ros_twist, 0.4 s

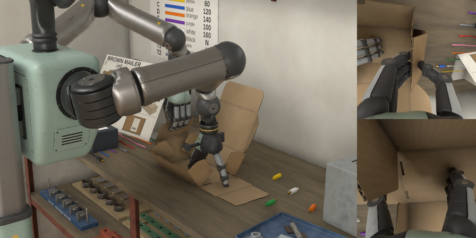R 545 -75 868, 5 1 -100, 0 100 1, 126, tips 0 -75 145, 23 74 147, 0 74 146, -23 74 147. L 546 118 989, 0 14 -99, 2 99 14, 3, tips 0 11 145, 23 -9 148, 0 -9 148, -23 -9 147. Base. Camera -546 -1417 1591, 56 77 -30, 81 -59 -1

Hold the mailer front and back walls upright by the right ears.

right_twist: {linear: {x: 0.000, y: 0.002, z: 0.000}, angular: {x: 0.00, y: 0.00, z: 0.00}}
right_gripper: {position: 0.116}
right_thumb: {thumb_x: 0.000, thumb_y: 0.000, thumb_z: 0.000}
right_index: {index_x: 0.000, index_y: 0.000, index_z: 0.000}
right_middle: {middle_x: 0.000, middle_y: 0.000, middle_z: 0.000}
right_ring: {ring_x: 0.000, ring_y: 0.000, ring_z: 0.000}
left_twist: {linear: {x: -0.001, y: 0.094, z: 0.029}, angular: {x: -0.57, y: 0.02, z: 0.00}}
left_gripper: {position: 0.021}
left_thumb: {thumb_x: 0.000, thumb_y: 0.024, thumb_z: -0.002}
left_index: {index_x: 0.000, index_y: -0.023, index_z: -0.003}
left_middle: {middle_x: 0.000, middle_y: -0.023, middle_z: -0.003}
left_ring: {ring_x: 0.000, ring_y: -0.019, ring_z: 0.000}
cmd_vel: {linear: {x: 0.000, y: 0.000}, angular: {z: 0.000}}
